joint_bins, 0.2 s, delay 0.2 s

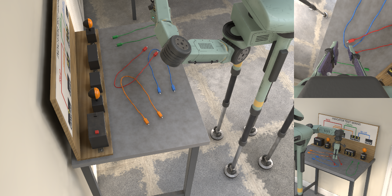R joints -27 113 71 118 58 98 -33, 515 -224 956, -3 6 -100, 89 45 0, 28. Torso joints 586. Base. Camera 763 974 1963, -8 -62 -78, -98 17 -3

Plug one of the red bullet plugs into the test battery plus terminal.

121 125 131 127 129 123 54 60 127 128 128 128
